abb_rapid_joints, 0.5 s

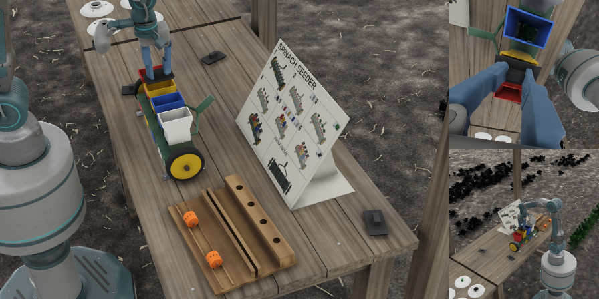R joints 29 4 112 0 64 -97, 400 -203 223, 0 0 -100, -93 37 0, 30. Torso joints 115. Base. Camera -400 -1503 1196, 48 60 -64, 75 -66 -5
MoveAbsJ [28.9,3.9,112.5,0.2,63.5,-97.1], vmax, fine, tool0;
g_MoveTo 30.4;
Set_torso [114.7];
Set_base [0.0,0.0,0.0];

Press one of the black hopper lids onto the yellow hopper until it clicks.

MoveAbsJ [28.7,4.3,113.1,0.2,62.5,-96.8], vmax, fine, tool0;
g_MoveTo 0.2;
Set_base [0.0,0.1,0.0];
